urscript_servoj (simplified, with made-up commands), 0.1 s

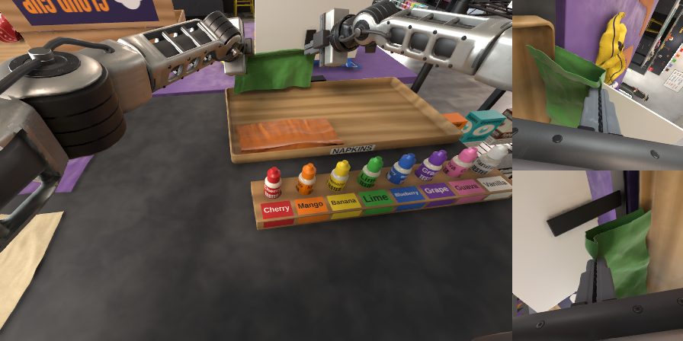R joints 93 39 -97 62 -96 26 -69, 741 -246 141, 83 26 -49, -50 0 -86, 2. L joints 90 -11 -99 26 -116 31 -42, 755 -62 128, 83 -26 -48, 50 0 87, 2. Torso joints 294. Base. Head -8 48. Camera 118 -11 365, 66 -9 -74, -14 -99 0
right: servoj([1.6246, 0.6731, -1.6936, 1.0750, -1.6812, 0.4585, -1.2035])
right: rq_move(251)
left: servoj([1.5740, -0.1844, -1.7227, 0.4598, -2.0195, 0.5422, -0.7368])
left: rq_move(251)
set_torso([0.294])
set_base([0.000, 0.000, 0.0000])
set_head([-0.1383, 0.8373])

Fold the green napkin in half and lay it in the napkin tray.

right: servoj([1.6170, 0.6748, -1.6960, 1.0761, -1.6895, 0.4495, -1.1975])
right: rq_move(255)
left: servoj([1.5690, -0.1781, -1.7339, 0.4762, -2.0398, 0.5396, -0.7068])
left: rq_move(255)
set_head([-0.1407, 0.8353])
